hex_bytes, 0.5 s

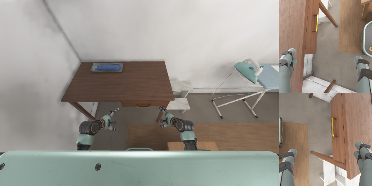R 168 710 268, -35 79 51, -2 -55 84, 126, tips 0 -75 146, 12 74 146, -12 74 147. L -175 680 238, 34 81 47, 2 50 -87, 126, tips 0 75 146, 12 -74 147, -12 -74 146. Base. Head 0 55. Camera 1600, 0 82 57, 100 0 0

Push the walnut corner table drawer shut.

done
